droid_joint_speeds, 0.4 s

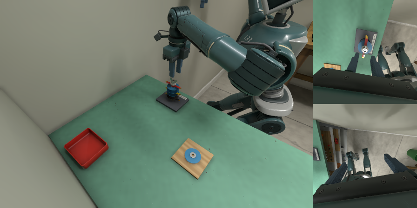R joints 157 33 -121 87 -38 105 -134, 373 -185 336, 0 0 -100, 0 -100 0, 110. L joints 147 62 -126 111 -62 97 20, 378 310 174, 1 0 -100, -38 -92 0, 34. Torso joints 251. Base. Camera 231 841 521, 30 -65 -70, -92 -39 -3

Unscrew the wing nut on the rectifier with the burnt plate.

[0.00, 0.00, 0.00, 0.00, 0.00, 0.00, 0.00, 0.00, 0.00, 0.00, 0.00, 0.00, 0.00, 0.00, 0.07, 0.69, 0.000, 0.000, 0.000, 0.000]
